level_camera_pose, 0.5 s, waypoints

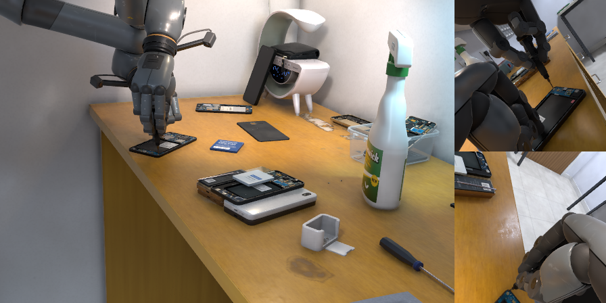R -116 314 1043, 0 100 1, -19 1 -98, 0, tips 20 40 122, 24 52 124, 6 56 125, -14 43 56. L -122 361 1131, 26 88 -39, -48 47 74, 0, tips 23 -44 81, 23 -38 120, 6 -44 75, -13 -40 67. Base. Camera 377, 1 32 95, 100 -4 0
R471578511500600501481501402000t500500500i500500500m500500500r500500500 L469590533526588461452547574000t500500500i500500500m500500500r500500500 B500500500

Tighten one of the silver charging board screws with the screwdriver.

R471579511500600501481501402000t498514494i500495498m500488494 L469592533526588461452547574000t500500499i500502499m500500501
